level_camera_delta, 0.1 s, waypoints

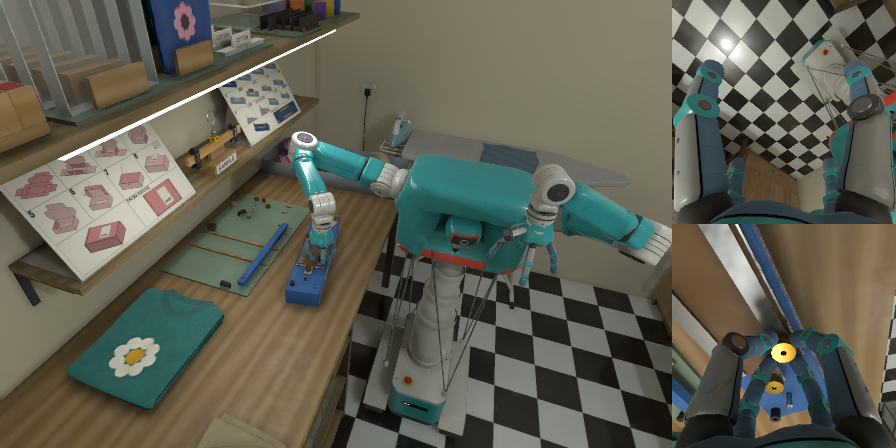R -17 863 1004, 1 100 -1, 17 -1 -99, 20, tips 0 -17 124, 17 0 124, 0 17 124, -17 0 124. L 472 609 717, 0 100 -1, -95 0 32, 126, tips 0 73 123, 73 0 123, 0 -73 123, -73 0 123. Base. Camera 1773, 2 58 81, 100 -4 0

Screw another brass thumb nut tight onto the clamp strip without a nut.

R500500500500502500483t500511494i483500491m500484491r515500492 L499500500501500500500 B501500500
